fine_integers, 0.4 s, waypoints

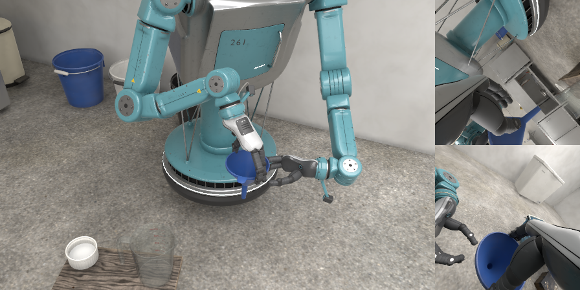R 491 -127 560, -6 6 -100, 99 15 -5, 96, tips 15 -17 120, 22 105 125, 4 102 126. L 473 -56 484, 17 -98 -3, 98 17 -4, 34, tips 15 -22 125, 21 -71 125, 5 -72 125. Camera 1203 -507 1201, -75 31 -59, 37 93 2
49139,-12727,56024,-19966,-23159,-42,9600,1473,-1655,11993,2164,10496,12451,398,10217,12603,47326,-5629,48408,10789,13383,-10990,3398,1497,-2231,12458,2089,-7080,12509,452,-7178,12544

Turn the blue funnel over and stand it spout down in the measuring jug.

48732,-22142,54095,-22092,-21528,34,8988,1572,-955,12193,2089,9208,12824,406,10027,12624,46620,-1719,48605,10776,13366,-11010,3443,1543,-2204,12375,2086,-7092,12512,453,-7170,12547
